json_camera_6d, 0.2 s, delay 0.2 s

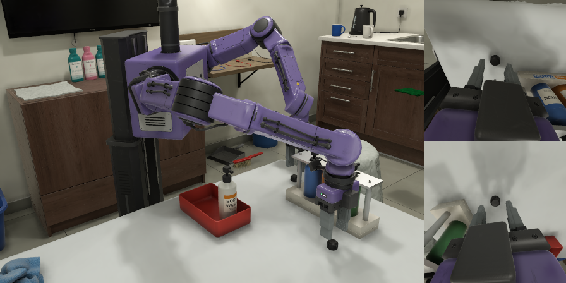R 293 209 930, 3 93 36, -83 23 -51, 47. L 274 79 1273, 3 93 36, 47 31 -83, 46. Base. Camera 594, -3 -93 -36
{"right": {"position": [0.293, 0.209, 0.930], "rotation": [0.562, 0.281, -0.778, -0.827, 0.229, -0.514], "gripper": 0.047}, "left": {"position": [0.274, 0.079, 1.273], "rotation": [0.880, -0.194, 0.434, 0.474, 0.305, -0.826], "gripper": 0.046}, "base": [0.000, 0.000, 0.000]}

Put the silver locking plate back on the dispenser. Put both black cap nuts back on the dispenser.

{"right": {"position": [0.294, 0.239, 0.941], "rotation": [0.562, 0.281, -0.778, -0.827, 0.229, -0.514], "gripper": 0.047}, "left": {"position": [0.274, 0.108, 1.282], "rotation": [0.880, -0.193, 0.435, 0.475, 0.298, -0.828], "gripper": 0.046}, "base": [0.000, 0.000, 0.000]}
